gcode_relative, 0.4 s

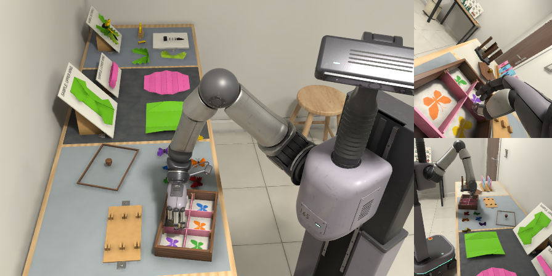R 345 -262 52, 13 15 -98, 62 76 20, 14, tips 13 26 104, 20 53 105, 5 52 105, -8 34 55. Base. Camera 766 401 982, -47 -62 -62, -81 59 3

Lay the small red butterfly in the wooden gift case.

G91 G1 X0.2 Y0.6 Z23.4 A0.0 B0.0 C0.0 S14.4
